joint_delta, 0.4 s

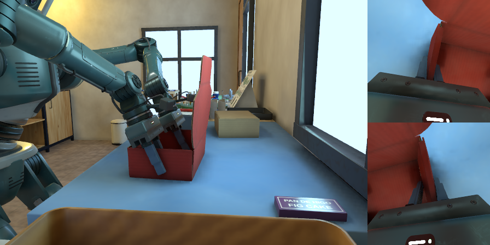R joints 104 29 -120 106 -110 60 86, 512 -109 29, 41 0 -91, -2 -100 -1, 29. L joints 104 28 -122 103 -112 57 -95, 528 112 20, 44 0 -90, -1 -100 0, 9. Torso joints 348. Base. Camera 689 -740 250, -19 97 -17, 98 19 -1

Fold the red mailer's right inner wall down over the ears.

R503507498497508504486471 L494499494503475498519498 B500500500
